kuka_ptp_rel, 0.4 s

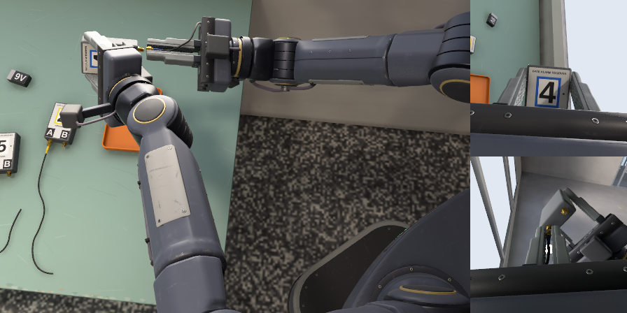R joints -44 77 -26 68 156 61 -163, 627 279 304, 51 83 23, -82 55 -17, 7. L joints 52 34 53 97 48 -21 151, 661 367 315, 92 7 -39, 38 -44 81, 54. Torso joints 537. Camera 198 406 975, 29 -19 -94, -55 -83 0

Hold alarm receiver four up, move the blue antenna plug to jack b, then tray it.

R: PTP_REL {A1 -0.03, A2 0.12, A3 0.04, A4 -0.20, A5 0.07, A6 -0.13, A7 -0.03}
R: GRIP(0.4)
L: GRIP(44.3)
